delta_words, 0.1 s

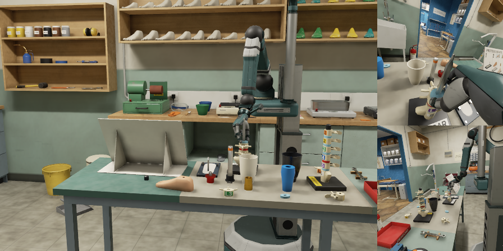R 273 388 1714, 23 90 -36, -81 -3 -58, 16, tips 17 28 124, 15 73 126, 7 44 70. Base. Camera 546, 0 18 98, 100 0 0

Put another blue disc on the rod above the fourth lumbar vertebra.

R right 0 tipaway 0 open 3t500497500i500503500m500500499
